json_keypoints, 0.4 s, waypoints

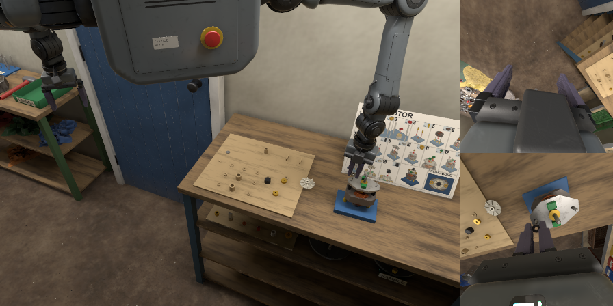R -37 -547 178, 0 1 -100, -69 -72 -1, 16. L 318 388 385, 0 0 -100, 0 -100 0, 94. Base. Camera -754 51 995, 74 -16 -66, -22 -98 -1
{"right": {"points": [-37.7, -547.8, 298.1, -25.1, -534.1, 178.2, -49.9, -560.0, 178.0]}, "left": {"points": [317.6, 388.3, 504.7, 317.6, 331.4, 384.7, 317.7, 445.4, 384.7]}, "base": [0.0, 0.0, 0.000]}

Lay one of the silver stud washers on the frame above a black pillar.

{"right": {"points": [-36.4, -548.6, 293.4, -25.5, -536.9, 173.5, -47.0, -559.2, 173.3]}, "left": {"points": [317.9, 388.3, 504.7, 317.9, 331.3, 384.7, 318.0, 445.3, 384.7]}, "base": [0.0, -0.1, 0.000]}
